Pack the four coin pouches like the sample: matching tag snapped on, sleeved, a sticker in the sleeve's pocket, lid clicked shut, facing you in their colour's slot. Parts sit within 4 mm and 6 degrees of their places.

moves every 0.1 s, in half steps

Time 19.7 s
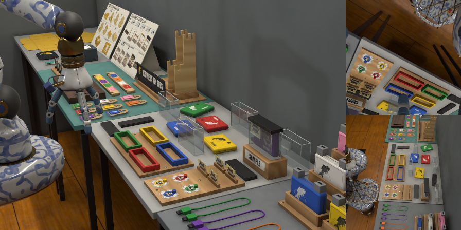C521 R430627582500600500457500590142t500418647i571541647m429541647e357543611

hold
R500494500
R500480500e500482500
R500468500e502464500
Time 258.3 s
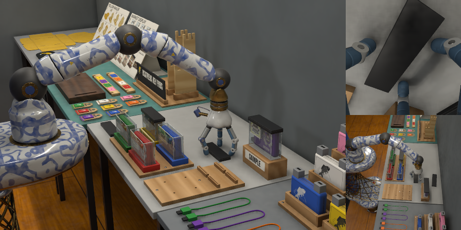C521 R530692670500600500592500539080t500452647i542524647m459524646e458592661

hold
Rt500503500i498499500m502499500
R498500502t500508500i493496500m507496500
Rt500512500i490494500m510494500
R498498502t500512500i490494500m510494500
R498500502t500512500i489494500m510494500
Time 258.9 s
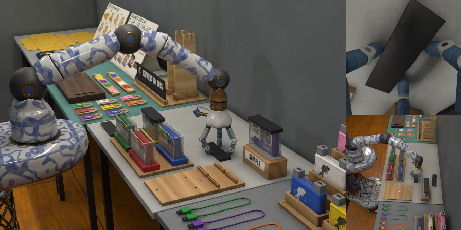C521 R530692670500600500592500539063t500462647i535520647m465520646e458592661

R497496504t500503499i496498499m503498499
R496476501t500510496i488492496m512492496
R496452499500498498500t500518493i481486491m520487491
R487424496t500521492i480485490m521486491
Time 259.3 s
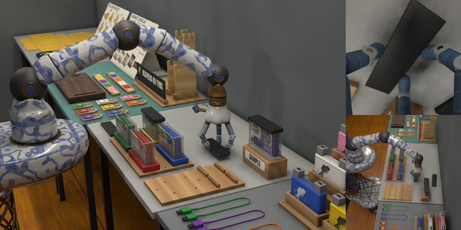C521 R529687670501600500592499539049t500464646i525518645m474518645e456587662

R475402492498500500500t500524492i483484492m517485492
R456398486498500500500t500523492i487487494m512486494
R436404481498500498500i492487496m507487496
R417420475498500498500i495486496m505487496
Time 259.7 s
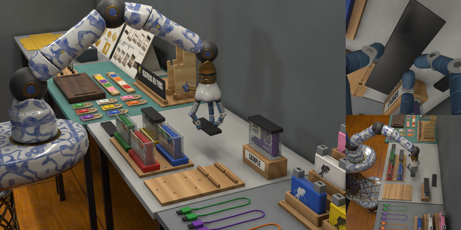C521 R520665667503600500592498539036t500464646i513517642m487517642e445568660

R403438473498500498500i494487495m506487495
R394456469498500498500
R388472466499500496500
R384486466499500496500
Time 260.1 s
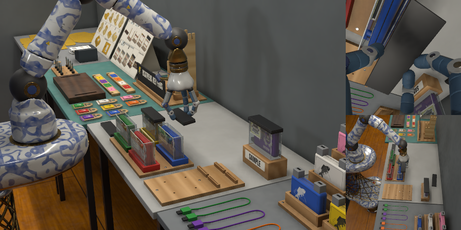C521 R500656661506600499592494539036t500464646i513517642m487517642e424548655

R384498466498500498500
R388510466498502498500
R398518468498500498500
R425522477498500500500
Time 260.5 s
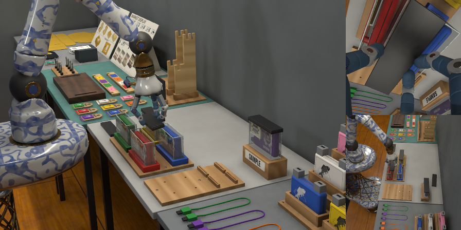C521 R473657653511599499591490539036t500464646i513517642m487517642e407539647

R454524486
R479516494498500502500
hold
hold
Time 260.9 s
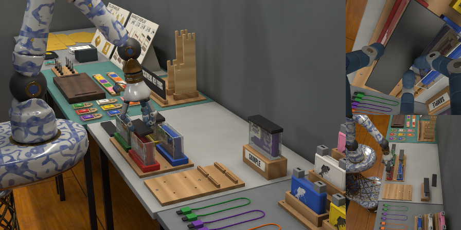C521 R467660651511599498592491539036t500464646i513517642m487517642e404538646

hold
R498510498
R497522495
R498522498
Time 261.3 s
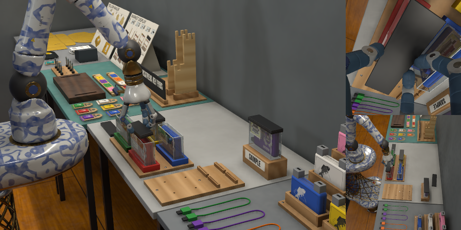C521 R466662651511599498592491539036t500464646i513517642m487517642e406539647

R500516500500500498500
R506508499
R511502496500500502500
R511504498498500510500
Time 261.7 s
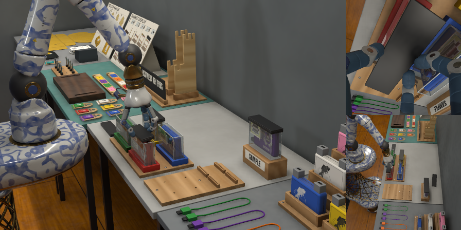C521 R467665650511599498592491539036t500464646i513517642m487517642e409540648

R508508499499500518500
R506508501498500522500
R506508501498500522500
R504506503500500514500
